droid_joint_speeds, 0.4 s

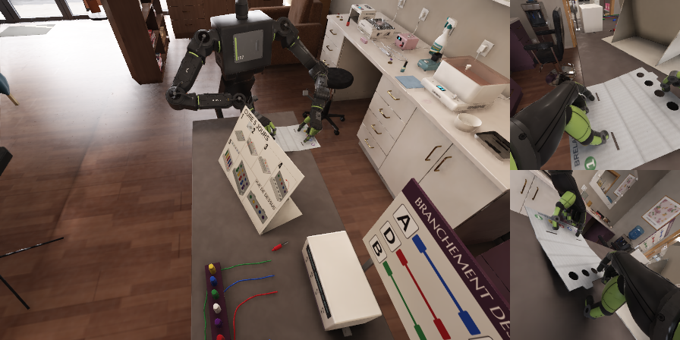R joints 51 45 -81 119 6 -51 61, 478 -69 20, 36 12 -93, 79 49 37, 35, tips 15 12 112, 15 82 112, 6 44 75, -9 40 66, -21 39 60. L joints 37 36 -42 94 59 -53 35, 538 104 15, -10 -53 -84, -98 18 0, 47, tips 15 -4 123, 14 -89 124, 6 -43 74, -10 -41 66, -22 -39 59. Torso joints 440. Base. Camera 1287 -508 842, -59 27 -76, 42 91 0

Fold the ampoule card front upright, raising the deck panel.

[-0.01, -0.11, 0.00, -0.06, -0.03, -0.04, 0.00, 0.63, 0.000, 0.000, 0.000, 0.000, 0.000, 0.000, 0.000, 0.000, 0.000, 0.000, 0.000, 0.000, 0.000, 0.000, 0.000, 0.00, 0.00, 0.00, 0.00, 0.00, 0.00, 0.00, 0.52, 0.000, 0.000, 0.000, 0.000, 0.000, 0.000, 0.000, 0.000, 0.000, 0.000, 0.000, 0.000, 0.000, 0.000, 0.000, 0.000, 0.000, 0.000, 0.000]
